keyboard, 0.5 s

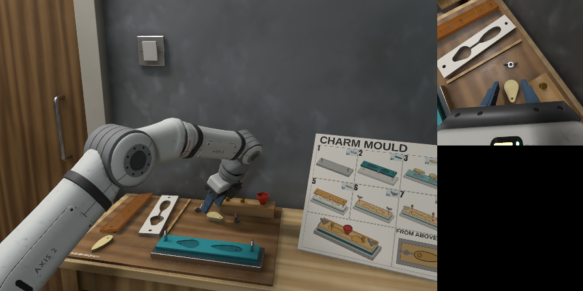R -19 449 939, -38 87 32, 63 0 77, 48. Base. Camera 498, 0 28 96, 100 0 0

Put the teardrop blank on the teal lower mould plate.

> f17
